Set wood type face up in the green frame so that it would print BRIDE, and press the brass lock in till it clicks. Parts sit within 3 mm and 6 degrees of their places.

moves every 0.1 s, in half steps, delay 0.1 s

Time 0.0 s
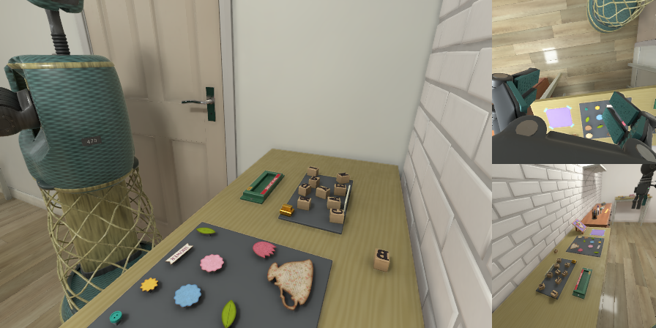C522 R388513331500600499577500564112e272445363

hold
B500500503
R500500500 B501500512
B503500523
R506500502 B504500534
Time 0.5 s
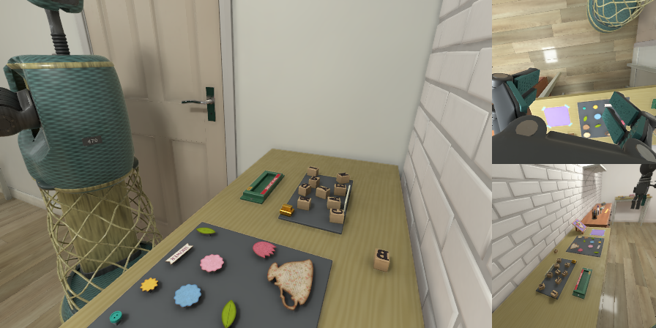C522 R394513333501600499574500567112e277445361

B505500545
R503500503 B506500555
R504500502 B507500562
B508501568
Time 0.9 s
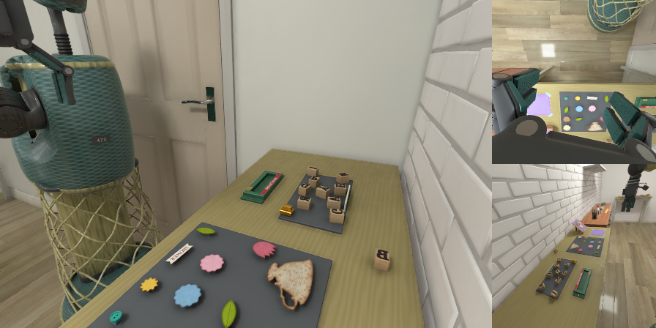C522 R418513343501600499565500576112e295445355

B508501574
R503498503 B508501577
B509501578
B509501577
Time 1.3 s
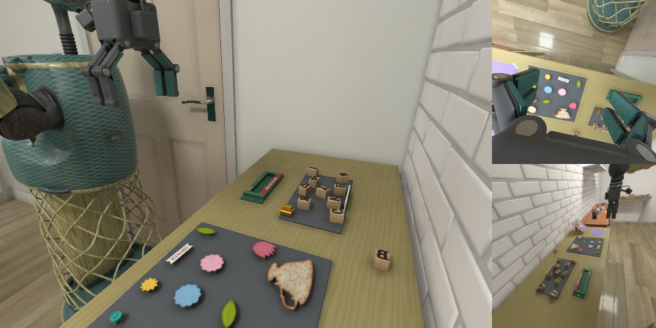C522 R459513369501600499543500590112e341445350

B508501574
B508501571
B508501565
B506501558
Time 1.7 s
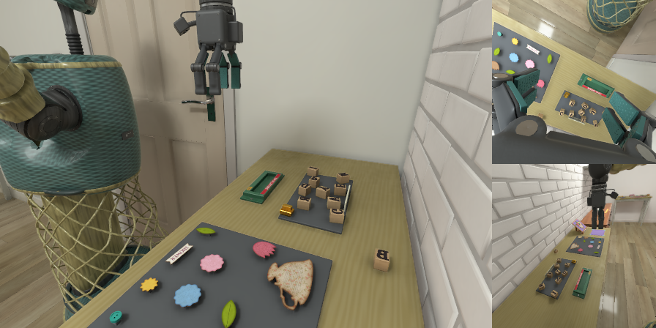C522 R488513398501600499523500597112e376444354

R498500499 B505500549
B504500539
R496498498 B503500528
B502500518
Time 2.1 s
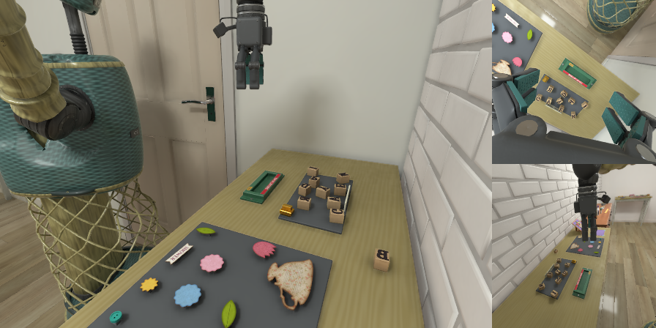C522 R500513416501600499512501599112e393444359

R497500497
hold
hold
hold
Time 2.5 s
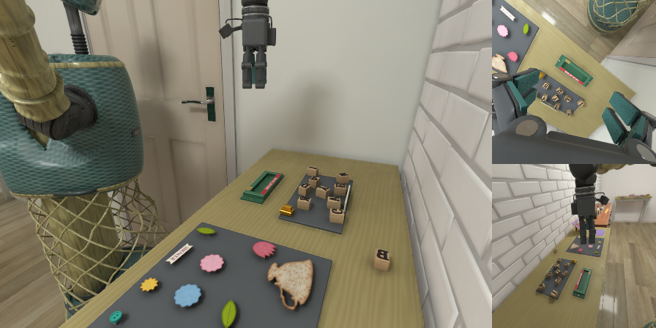C522 R502513419501600500510500600112e397445360

hold
R504502502499494502460
R507508499501486503460
R524522495500466506460
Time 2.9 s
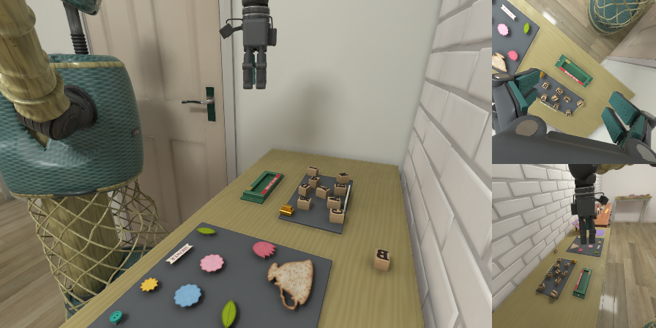C522 R502514419500600500505500600094e398446360

R539534490499442513460
R552548489498422516460e579546508
R559556488493410517472e585550515
R563560485489404515500e584544526
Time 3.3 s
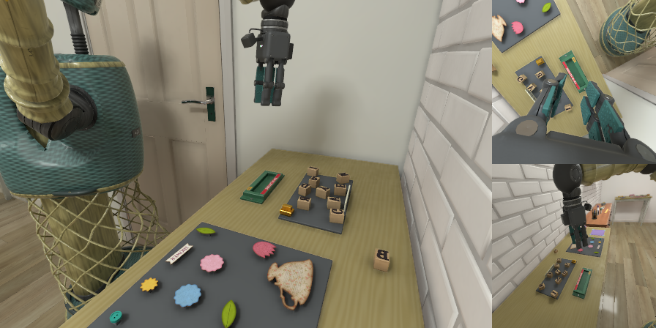C522 R513523416490599494452500588029e414454362

R564558485488402514500e577538529
R564558487484400513500e568534530
R564558485482402508500e554530526
R565558483480402502500e540528519
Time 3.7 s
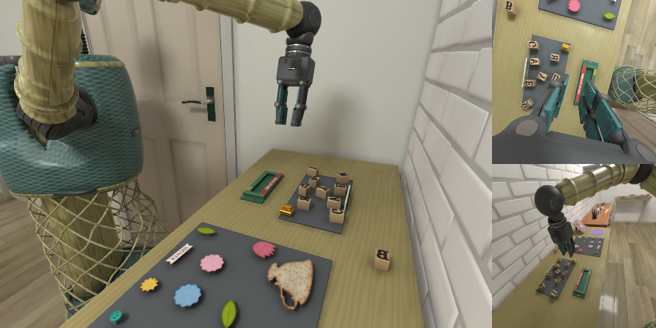C522 R525535413489597478409499541029e426461367

R563556483480402501500e527526507
R564556485480402496500e517526496
R566558486480400492500e507528483
R568556487481400488500e496532468
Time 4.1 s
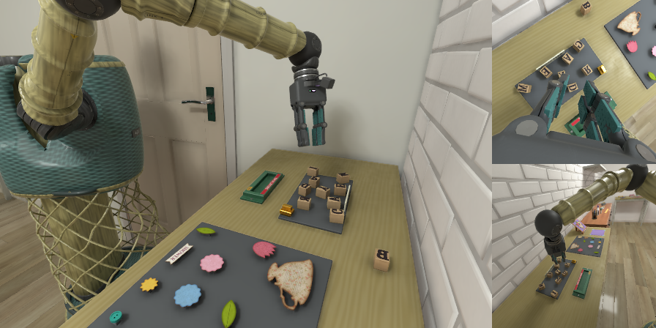C522 R541549408515591462408499461029e433469368

R566554486485404485500e488536456
R559552488487412484500e483544447
R551546491492422484500e481546447
R541536495495438487500e481540456
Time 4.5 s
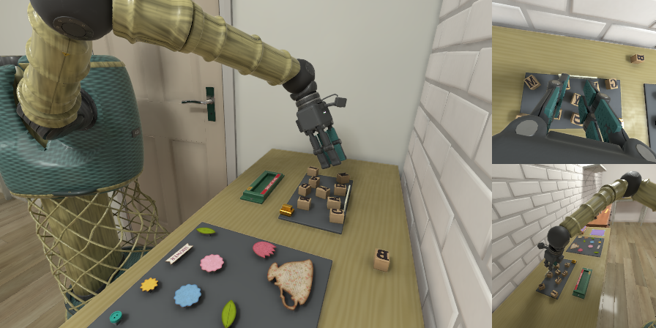C522 R555561406546585473451499413029e431478359

R529524497498454488500
R515514500501474492500
R506504500500488496500
R501502503
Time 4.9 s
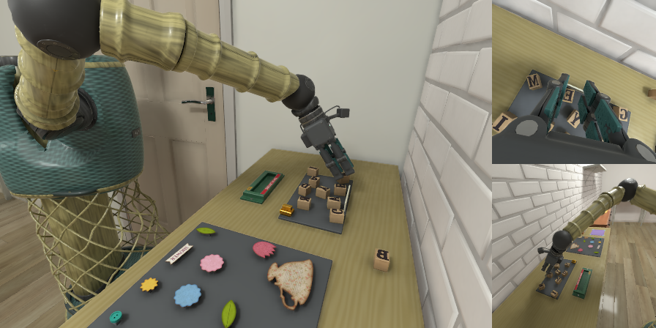C522 R559565405555582483472499404029e430482354

R501502503501498498500
hold
hold
hold
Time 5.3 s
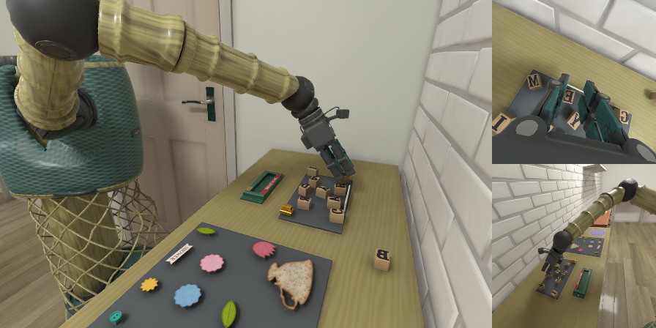C522 R559565405555582484472500404029e429482354

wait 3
R499498502
hold
hold
R499500502
hold
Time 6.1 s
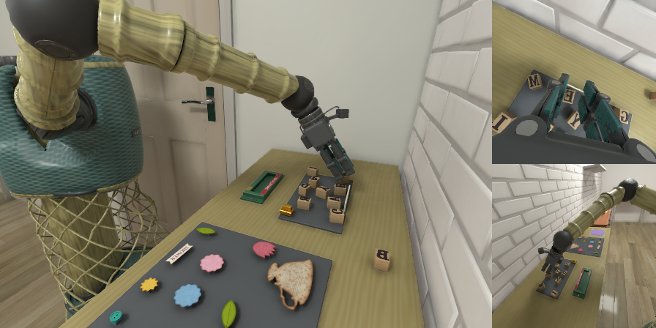C522 R559565405555582484472500404029e429482354

hold
R499504502
R500510504
R500518504
R501524503
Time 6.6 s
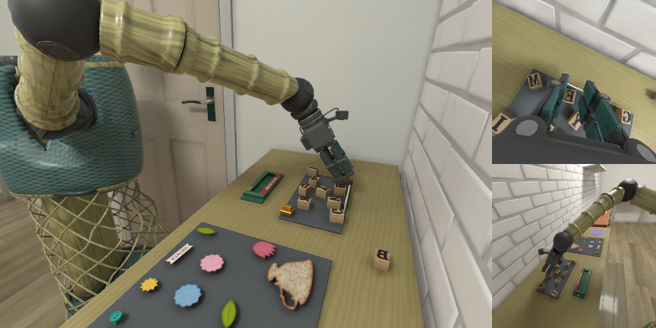C522 R559567406555582484472500404029e430483355

R500528500e507514499
R500528500e508516497
R499520502e507512499
R499514502
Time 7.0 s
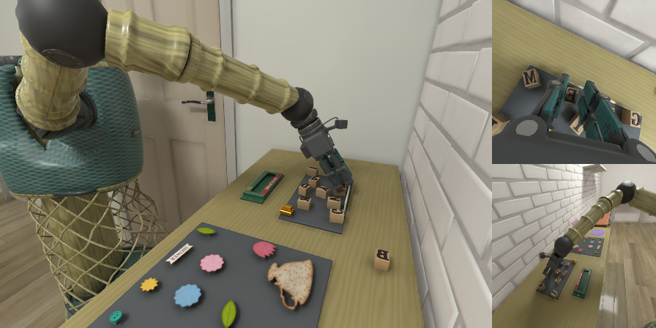C522 R559573406555582484472500404029e432486354

hold
hold
hold
R499500502500502500471
hold
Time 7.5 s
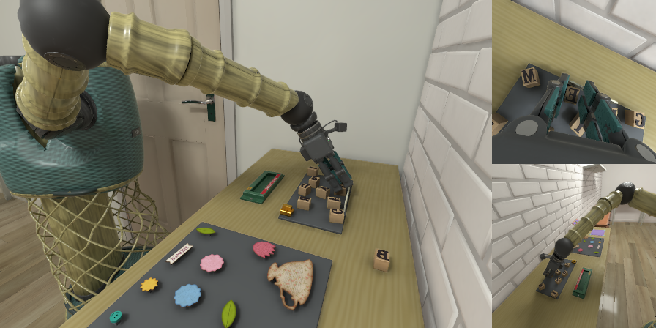C522 R559574406555582484472500404029e432486354

hold
hold
R500496500
R500492500
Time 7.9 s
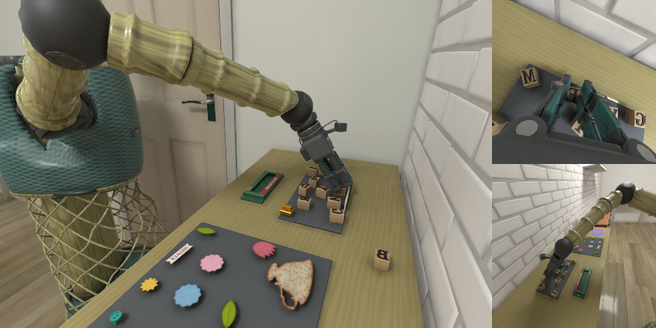C522 R559574406555582484472500404021e432486355

R500488500
R499482502
R497478503
R491474507
